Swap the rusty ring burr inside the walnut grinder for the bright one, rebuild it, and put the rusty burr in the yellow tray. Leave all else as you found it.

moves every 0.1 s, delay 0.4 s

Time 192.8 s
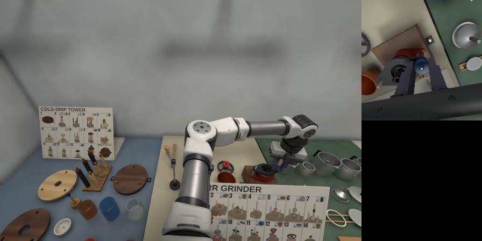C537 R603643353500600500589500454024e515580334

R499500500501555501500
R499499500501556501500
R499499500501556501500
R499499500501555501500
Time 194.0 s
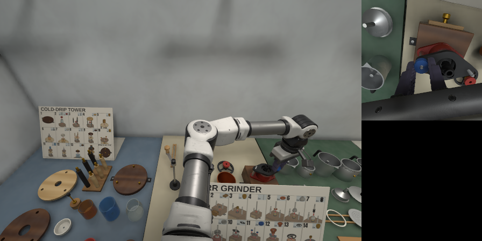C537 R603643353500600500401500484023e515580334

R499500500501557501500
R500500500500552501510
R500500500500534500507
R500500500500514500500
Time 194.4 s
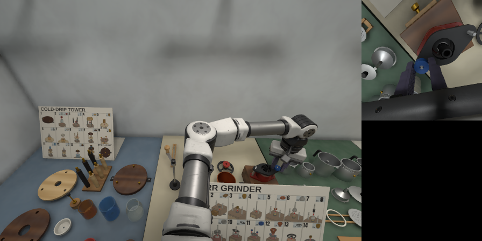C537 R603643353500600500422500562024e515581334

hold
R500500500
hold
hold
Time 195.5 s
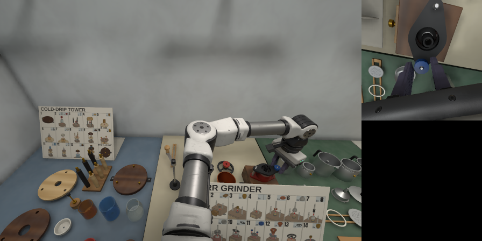C537 R603643353500600500458500591031e515580334

R500500500500450500500
R500500500500450500500
R500500500500450499500e499504501
R500500500500451499500
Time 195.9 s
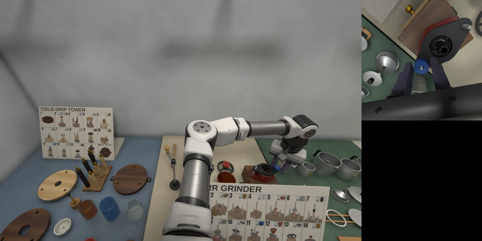C537 R603643353500600500408500540031e515580334

R500500500499451499500
R500500500500450500500
R500500500500450500500
R500500500500450499500
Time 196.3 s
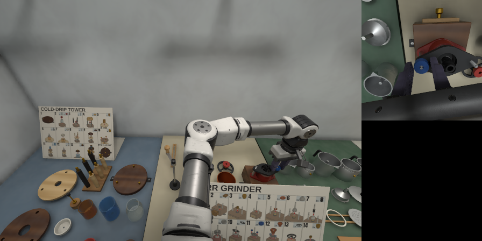C537 R603643353500600500406500466031e515581334

R500498500500453499500
R500491500500465500500
R499483500500477500509
R497480502500483500500
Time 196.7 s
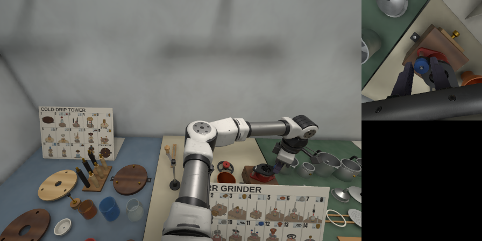C537 R603643353500600500454500411031e515581334

R492481506500484500500
R482487514500483500500
R472495521500483500500
R465503527499483500500
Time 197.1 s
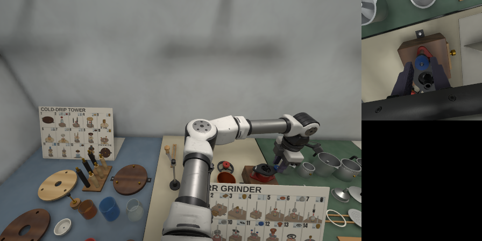C537 R602638353500600500500500400031e514577334

R461508530499483500500
R459512531500482500500
R459514531501483500500
R459516531500483500500
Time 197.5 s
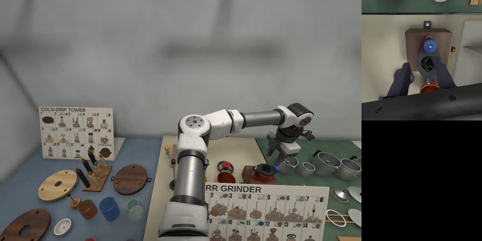C537 R593634360500600500525500403040e506575335

R460517531500483500500
R460519531500483500500
R461520530500483500500
R461520530501483500500
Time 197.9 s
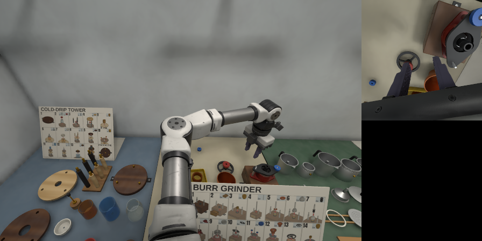C537 R576639373500600500550500413040e493578335

R461520529501483500500
R461522529500482500500
R462523529500482500500
R463524528500483500500
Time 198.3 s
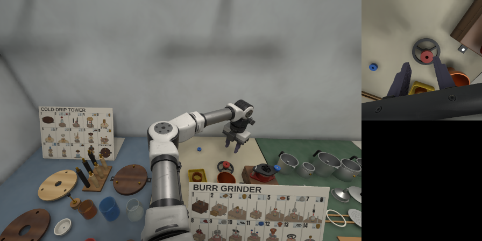C537 R558648386500600499570499429040e485582334

R464525528501483500500
R468525525501483500500
R473524520501483500500
R484519512500484500500
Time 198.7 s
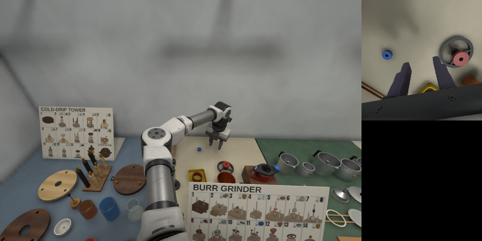C537 R542658399500600499587499450040e482588333

R493513506500487500500
R498506502501492501500
hold
R500499500500500500500
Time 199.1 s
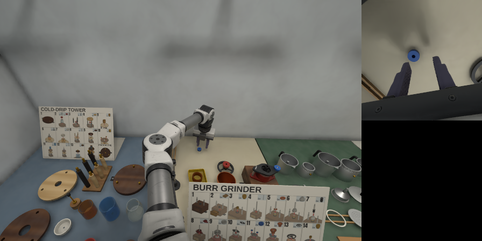C537 R529668408500600499597499474040e483593333

R500500500
hold
hold
hold
